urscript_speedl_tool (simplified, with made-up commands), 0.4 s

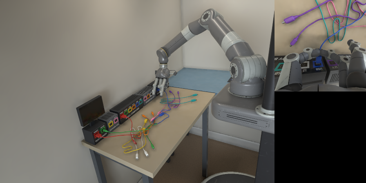R 115 608 1357, -11 98 -18, -51 -21 -83, 0, tips 0 -12 158, 30 95 176, 0 6 160, -30 95 176. Base. Camera 653, -5 40 92, 99 13 0

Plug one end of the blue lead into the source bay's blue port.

speedl(in_tool([-0.019, 0.000, 0.000, 0.00, 0.00, -0.01]), a=5)
rq_move(255)
set_thumb([0.000, 0.009, -0.006])
set_index([0.000, -0.003, 0.000])
set_middle([0.000, -0.014, -0.011])
set_ring([0.000, 0.000, 0.000])
set_base([0.000, 0.000, 0.000])
